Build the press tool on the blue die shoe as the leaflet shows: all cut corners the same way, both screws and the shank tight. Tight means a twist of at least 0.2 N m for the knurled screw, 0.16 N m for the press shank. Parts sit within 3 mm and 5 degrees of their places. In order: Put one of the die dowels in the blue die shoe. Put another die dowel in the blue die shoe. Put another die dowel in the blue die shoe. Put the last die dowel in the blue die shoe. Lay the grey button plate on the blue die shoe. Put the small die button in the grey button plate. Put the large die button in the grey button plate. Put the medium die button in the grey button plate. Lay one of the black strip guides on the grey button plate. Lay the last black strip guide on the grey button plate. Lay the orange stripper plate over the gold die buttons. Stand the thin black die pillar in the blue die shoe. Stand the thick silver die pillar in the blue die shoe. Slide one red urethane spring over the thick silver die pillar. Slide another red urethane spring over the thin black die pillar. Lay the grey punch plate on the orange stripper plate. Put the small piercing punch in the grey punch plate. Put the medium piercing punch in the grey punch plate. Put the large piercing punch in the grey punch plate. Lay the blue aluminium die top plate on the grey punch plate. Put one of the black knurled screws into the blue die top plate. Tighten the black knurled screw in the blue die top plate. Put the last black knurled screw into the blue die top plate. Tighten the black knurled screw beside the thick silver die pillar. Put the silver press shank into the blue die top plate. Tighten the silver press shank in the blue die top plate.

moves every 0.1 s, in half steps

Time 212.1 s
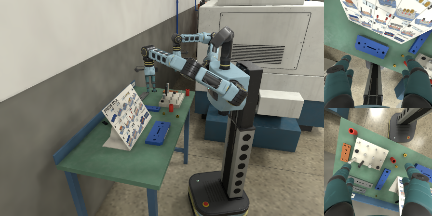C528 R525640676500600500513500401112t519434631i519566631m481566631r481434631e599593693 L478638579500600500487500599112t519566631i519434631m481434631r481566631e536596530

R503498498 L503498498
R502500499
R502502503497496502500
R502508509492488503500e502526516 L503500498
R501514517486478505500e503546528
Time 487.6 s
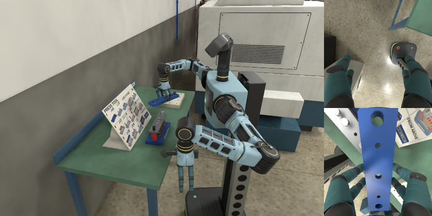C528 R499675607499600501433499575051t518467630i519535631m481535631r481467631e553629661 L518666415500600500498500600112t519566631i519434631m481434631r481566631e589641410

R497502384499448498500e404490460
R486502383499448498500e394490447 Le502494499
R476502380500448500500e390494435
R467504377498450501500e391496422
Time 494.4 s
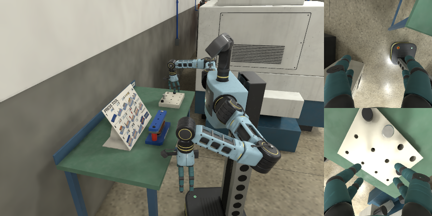C528 R521693694508600501462502592070t518457631i519543631m481543631r481457631e587631662 L519666415500600500498500600112t519566631i519434631m481434631r481566631e589640410

R537526638506528498500e459502506
R531540617506524498500e454504505
R524548587506518498500
R514538552
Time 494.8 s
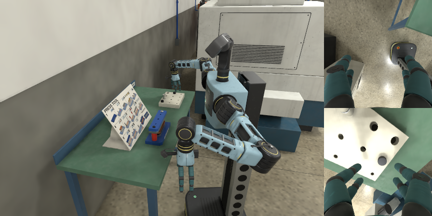C528 R526700713509600501474502597070t518457631i519543631m481543631r481457631e579632663 L518666415500600500498500600112t519566631i519434631m481434631r481566631e589640410

R509520526
R506506508
hold
hold
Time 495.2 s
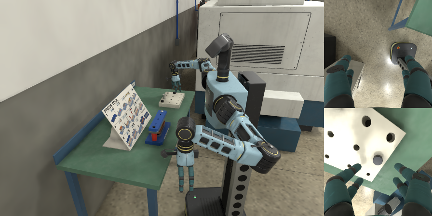C528 R527701715510600502475500597070t518457631i519543631m481543631r481457631e577632664 L518666415500600500498500600112t519566631i519434631m481434631r481566631e589640410

hold
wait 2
R500500497
hold
hold
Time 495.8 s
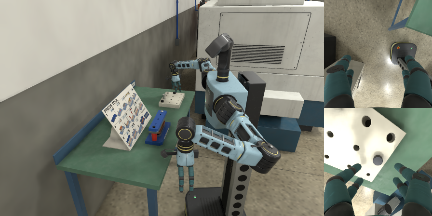C528 R527702715510600503475500597070t518457631i519543631m481543631r481457631e578632663 L518666415500600500498500600112t519566631i519434631m481434631r481566631e589640410

hold
R502502499t500507500i500494500m500494500r500506500
Rt500513500i500488500m500488500r500512500
R500502497t500513500i500488500m500488500r500512500
Rt500505500i500489500m500489500r500511500
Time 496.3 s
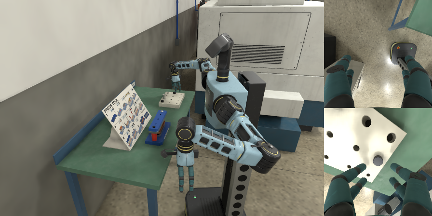C528 R527702714510600502475500597048t518469631i519533631m481533631r481467631e578632664 L518666415500600500498500600112t519566631i519434631m481434631r481566631e589640410

Rt500504500i500495500m500495500r500505500
Rt500503500i500496499m500496499r500504499
Rt500511499i500486497m500486497r500514497
Rt500503500i500494499m500494499r500506499
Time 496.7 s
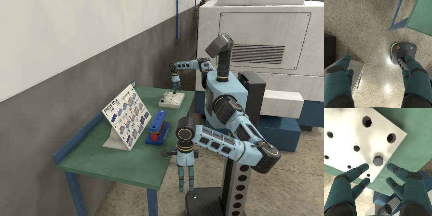C528 R526702714510600502475500597032t518475630i519524630m481524630r481476630e577632664 L518666415500600500498500600112t519566631i519434631m481434631r481566631e589640410

R501508502t500502501i500498501m500498501r500502501
R501526502
R503536500
R502534499i500501500m500501500r500499500
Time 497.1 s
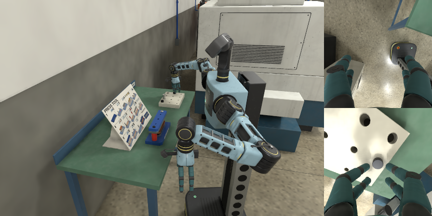C528 R526706715510599502475500597033t518475632i519525631m481525631r481475631e576632664 L518666415500600500498500600112t519566631i519434631m481434631r481566631e589640410

R502522499
hold
hold
R502500499
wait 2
Rt500506499i500495500m500495500r500505500
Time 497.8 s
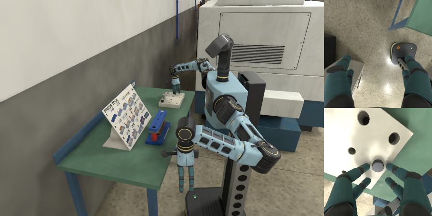C528 R526709715510600502475500597033t518475632i519525631m481525631r481475631e575633664 L518666415500600500498500600112t519566631i519434631m481434631r481566631e589640410

hold
Rt500506500m500495500
Rt500505500i500495500m500495500r500505500
Rt500499500i500495500m500495500r500505500
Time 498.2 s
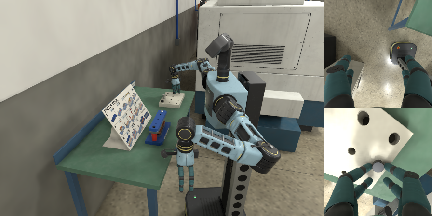C528 R526709715510600502475500597023t518481631i519521631m481520631r481480631e575633664 L518666415500600500498500600112t519566631i519434631m481434631r481566631e589640410

Rt500501500i500498500m500499500r500501500
Rt500510496i500485494m500487495r500513495
Rt500520491i500473487m500475487r500525487
R502492499t500523489i500468482m500471483r500529483
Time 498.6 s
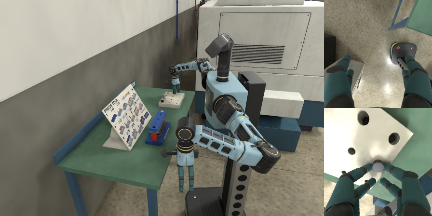C528 R526709715510600503475500597020t518482631i519519631m481512629r481488629e575633664 L518666415500600500498500600112t519566631i519434631m481434631r481566631e589640410

R502478499t500520490i500470484m500482489r500518489
R502460499t500520492i500470485m500485492r500515492
R502442499t500519492
R503442498
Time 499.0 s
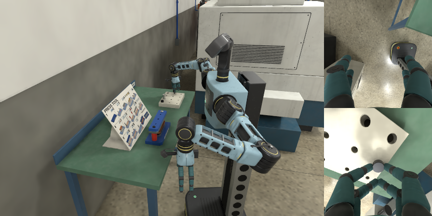C528 R526703715510600503475500597019t518483630i519519631m481505626r481495626e577632664 L518666415500600500498500600112t519566631i519434631m481434631r481566631e589640410

R503460498500502500500t500519493i500471486r500514493
Rt500518493i500472486m500486493r500513493
Ri500473487m500487493
Rt500517493i500474488m500489494r500511494
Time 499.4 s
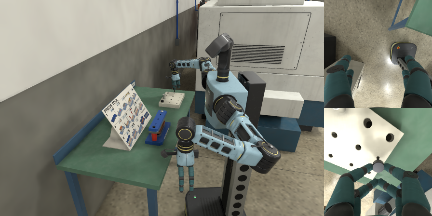C528 R527699714510600503476500597019t518483630i519519631m481505626r481494626e578632663 L518666415500600500498500600112t519566631i519434631m481434631r481566631e589640410

Rt500516494i500475489m500490495r500510495
R501494494500498500500t500515495i500477490m500491496r500509496
R495480474500492500500t500514495m500492496r500508496
R487466447498484501500i500478490e533502497 Le498500501
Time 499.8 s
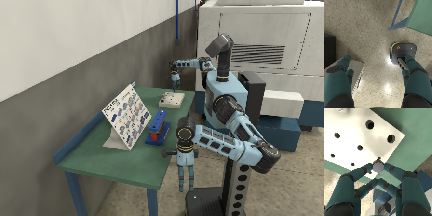C528 R526697712510599503473500596019t518483631i519519631m481506627r481494627e579631663 L518666415500600500498500600112t519566631i519434631m481434631r481566631e589640410

R479460413498474501500t500513495i500479491m500493496r500507496
R473462385498468501500i500480492m500494497r500506497
R469468370498464501500
R467470364497462502500t500512496m500495498r500505498
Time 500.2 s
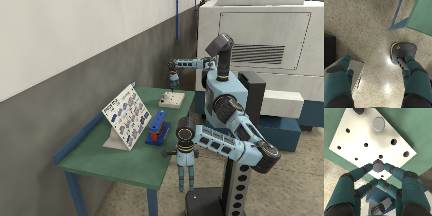C528 R521691694508600505456499590020t518483631i519519631m481506627r481494627e586631662 L519666415500600500498500600112t519566631i519434631m481434631r481566631e589640410

R467472364497460502500i500481492e519500498
R468472363496460501500e506504498
R467470361496460501500e494506502
R466470363496462501500i500482493m500495498r500505498
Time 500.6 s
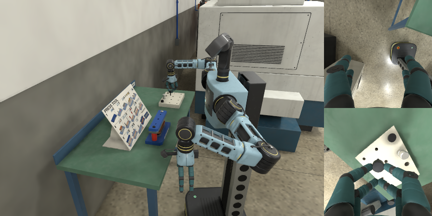C528 R516687675506600506439499579020t518483631i519519631m481506627r481494627e588631662 L518666415500600500498500600112t519566631i519434631m481434631r481566631e589641410

R466470363496462501500t500511496r500504498
R467472364498462501500m500496498
R467472364498460501500
R467472364498460501500
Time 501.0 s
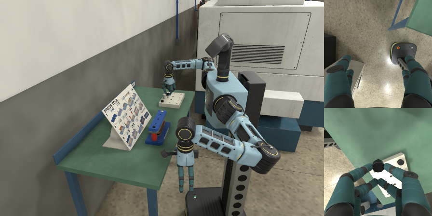C528 R509682649504600507421499562020t518483631i519519631m481506627r481494627e582631663 L518666415500600500498500600112t519566631i519434631m481434631r481566631e589641410

R466472363497460500500
R467472364497460500500
R467472361497460500500
R468470363498460501500
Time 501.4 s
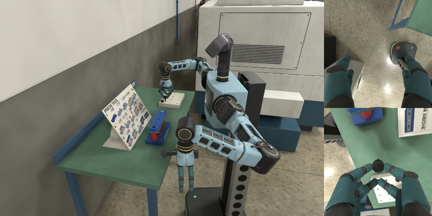C528 R503677627503600507409499542020t518483631i519519631m481506627r481494627e568631663 L518666415500600500498500600112t519566631i519434631m481434631r481566631e589641410

R468470363498460501500e383488479 Le500502500
R468472363498460501500e379484467
R468476363500460500500e375478455
R467480361500460500500
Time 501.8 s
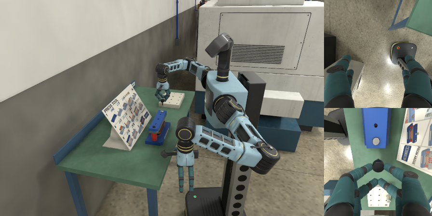C528 R498673607501600508403499523020t518483631i519519631m481506627r481494627e548628659 L518666415500600500498500600112t519566631i519434631m481434631r481566631e589641410

R466486363500460500500
R466492360500460500500
R467496361500460500500
R469498360498460501500
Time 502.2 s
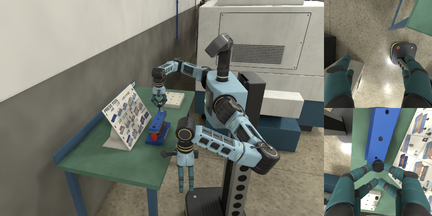C528 R491671582499600510400500498020t518483631i519519631m481506627r481494627e527626646 L518666415500600500498500600112t519566631i519434631m481434631r481566631e589641410

R467502361498460501500
R470508365500460500500
R474524387500468500500
R481538416500476500500
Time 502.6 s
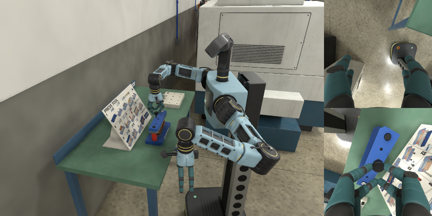C528 R485673560498599510403501477020t518483631i519519631m481506627r481494627e513626628 L518666414500600500498500600112t519566631i519434631m481434631r481566631e589641410

R491534452498486501500
R497520480
R502508496
hold
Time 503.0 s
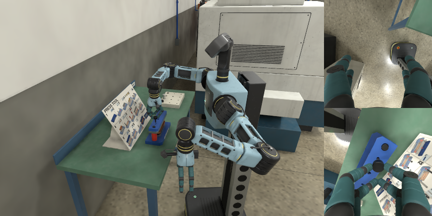C528 R484677556497599510404500473020t518483631i519519631m481506627r481494627e510627623 L518666415500600500498500600112t519566631i519434631m481434631r481566631e589641410

hold
hold
hold
hold
R501498504
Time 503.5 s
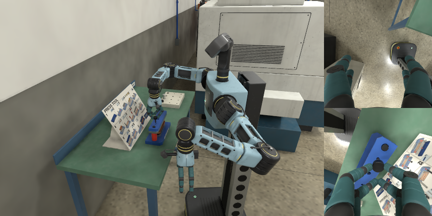C528 R484677556497599510404500473020t518483631i519519631m481506627r481494627e510628623 L518666415500600500498500600112t519566631i519434631m481434631r481566631e589641410

R502498506
hold
hold
hold
R503504500
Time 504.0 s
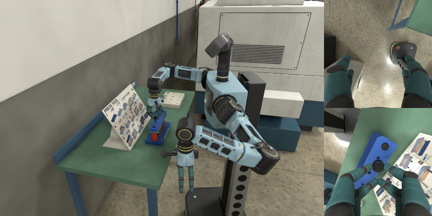C528 R484677556497600510404500473020t518483631i519519631m481506627r481494627e510627624 L518666415500600500498500600112t519566631i519434631m481434631r481566631e589641410

R503510500
R504518502
R502524503
R502534503
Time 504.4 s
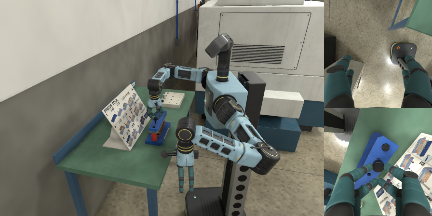C528 R484680556497599510404500473020t518483631i519519631m481506627r481494627e510629624 L518666415500600500498500600112t519566631i519434631m481434631r481566631e589641410

R501542502
R502536503
R502520503500498503500e501500502
hold
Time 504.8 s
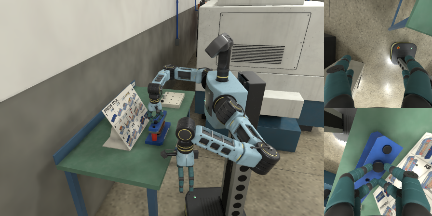C528 R484686556497599510404500473020t518483631i519519631m481506627r481494627e510631624 L518666415500600500498500600112t519566631i519434631m481434631r481566631e589641410

hold
R503500500500500500500
hold
hold
R508500501500546500500
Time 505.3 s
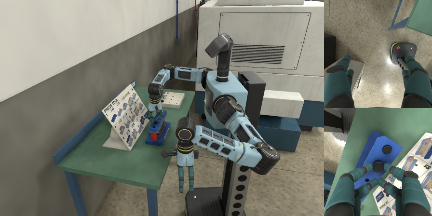C528 R484686556496599510404499473020t518483631i519519631m481506627r481494627e510630624 L518666415500600500498500600112t519566631i519434631m481434631r481566631e589641410

R516500501500592500500
R520500500500628500500
R522500496500640500500
R518500491500642500500
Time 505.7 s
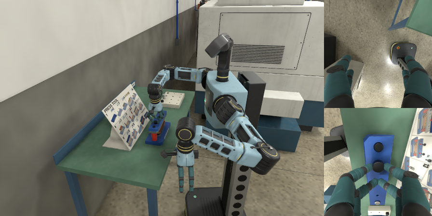C528 R487686556502599510405499532020t518483631i519519631m481506627r481494627e510631623 L518666415500600500498500600112t519566631i519434631m481434631r481566631e589641410

R517500489500642500500
R513500487498642501500
R511500484498642501500
R505500484500642500500e500502500
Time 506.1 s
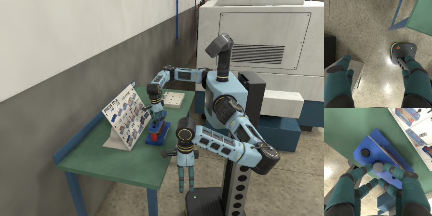C528 R489686554509600505459499591020t518483631i519519631m481506627r481494627e510633623 L518666415500600500498500600112t519566631i519434631m481434631r481566631e589641410

R502500483500642500500e500496500
R498500484500642500500
R493500485500642500500t500511497i500481492
R490500487500642500500
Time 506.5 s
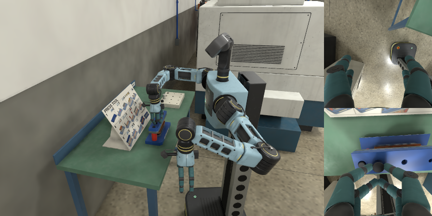C528 R489686550510599497539499592020t518483631i519519631m481506627r481494627e510632624 L519666415500600500498500600112t519566631i519434631m481434631r481566631e589641410

R487500490500642500500
R485500494498642501500
R484500495498642501500t501510496i500483493m500497498r500503498
R483500501500642500500t501509497m500498499r500502499
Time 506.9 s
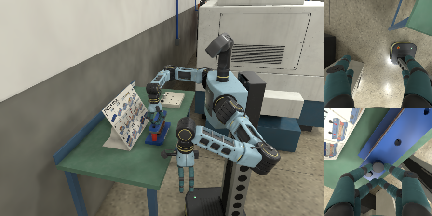C528 R486686548504599491594499534020t518483631i519519631m481506627r481494627e511632625 L518666414500600500498500600112t519566631i519434631m481434631r481566631e589641410

R482500503500642500500i500484494
R483500508500644500500t500510497i500483493m500497499r500503499e501490504
R484500512500644500500i500482492m500496498r500504498
R488500517500642500500
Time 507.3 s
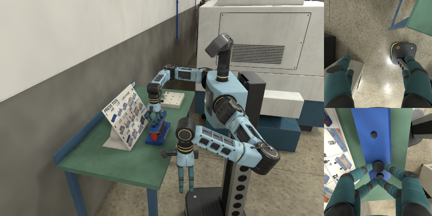C528 R483686548496599491589499454020t518482631i519519631m481506627r481493627e511631626 L518666415500600500498500600112t519566631i519434631m481434631r481566631e589641410

R489500518500642500500i500482493
R493500520500642500500
R499500521500634500500
R501500517500596500500
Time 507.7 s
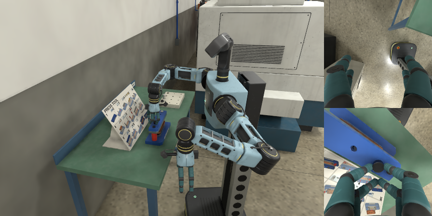C528 R481686551491600496527499404020t518482631i519519631m481506627r481493627e511631626 L518666415500600500498500600112t519566631i519434631m481434631r481566631e589641410

R503500510500552500500
hold
hold
hold
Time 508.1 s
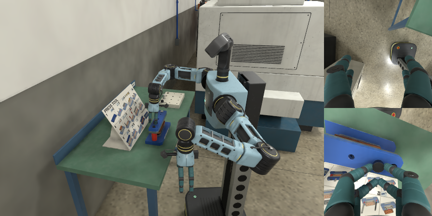C528 R481686552490600499504499400020t518483631i519519631m481506627r481493627e511631625 L518666415500600500498500600112t519566631i519434631m481434631r481566631e589641410

hold
R504500502500496500500t500505498i500491497m500498499r500502499
R503500500500486500500t500501500i500501500m500499500r500499500
R505498496500446500500t500498500i500502500m500502500r500498500
R506498488500402500500t500496500i500504500m500504500r500496500e498498501
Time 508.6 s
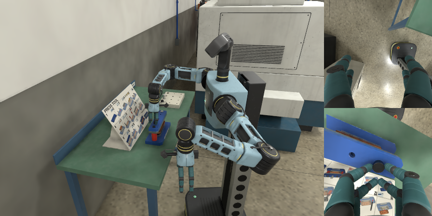C528 R481686552491600498513499401023t518482631i519521631m481507627r481492627e511631625 L518666415500600500498500600112t519566631i519434631m481434631r481566631e589641410

R511498484500368500500t500495500i500504500m500505500r500496500e498498501
R512498483501354502500e497500500
R517498487501352502500t500499500i500499500m500509502r500492502e497504500
R519498488498350501500m500509503r500491503e499504498
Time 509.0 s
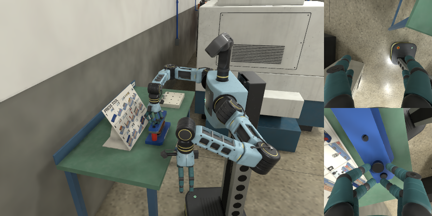C528 R483686549495600492586500448030t518477631i519524631m481514628r481486628e511631625 L518666415500600500498500600112t519566631i519434631m481434631r481566631e589641410

R521498494500350500500i500499500m500509503r500491503
R522498499500350500500m500506502r500494502
R524498505500350500500m500504501r500496501
R523498507500350500500
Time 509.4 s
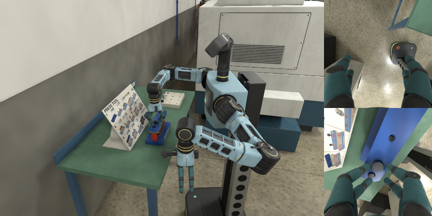C528 R486686548503600491598500522029t518477631i519523631m481521630r481479630e511632625 L518666415500600500498500600112t519566631i519434631m481434631r481566631e589641410

R521500514500350500500r500498501
R518500517500350500500
R513500520500350500500
R511500522499350498500
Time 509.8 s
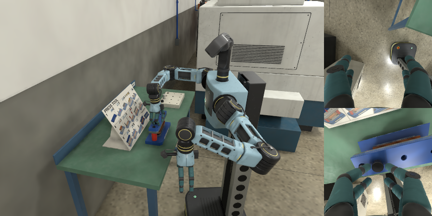C528 R489686550509600496546499589029t518477631i519523631m481522631r481477631e511632624 L518666415500600500498500600112t519566631i519434631m481434631r481566631e589641410

R505500524500350500500
R501498524500350500500
R497498522500350500500
R493498520500350500500e496488495
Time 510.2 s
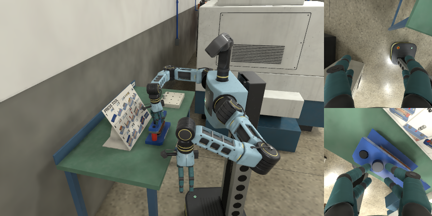C528 R489686554509600504462500593029t518477631i519523631m481522631r481477631e510633624 L518666415500600500498500600112t519566631i519434631m481434631r481566631e589641410

R489500518500350500500
R484500515500350500500
R481498512500350500500
R480498507500350500500
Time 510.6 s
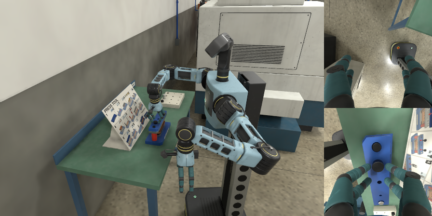C528 R486686556503600509405500531029t518477631i519523631m481522631r481477631e510631624 L518666415500600500498500600112t519566631i519434631m481434631r481566631e589641410

R481500502500350500500
R480500497501350502500
R482500493501350502500
R484500489501358502500
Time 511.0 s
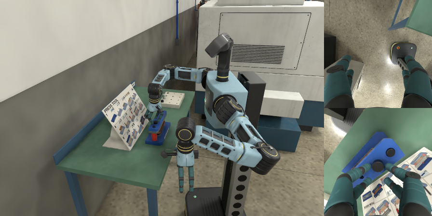C528 R483686556494599508415500447029t518477631i519523631m481522631r481477631e511631624 L518666415500600500498500600112t519566631i519434631m481434631r481566631e589641410

R491500492500398500500
R496500495500444500500
hold
hold
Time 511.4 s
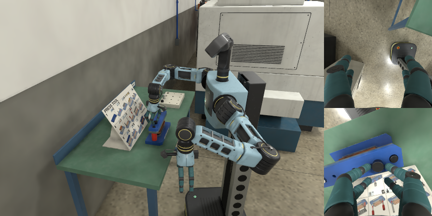C528 R481686555491599505447500415029t518477631i519523631m481522631r481477631e511631624 L518666415500600500498500600112t519566631i519434631m481434631r481566631e589641410

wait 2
R502498503500502500500t501505500i500495500m500496501r500505500
hold
R502498503500504500500t500505500m500496500r500505500
R502500503500504500500t500501500i500499500m500499500r500501500
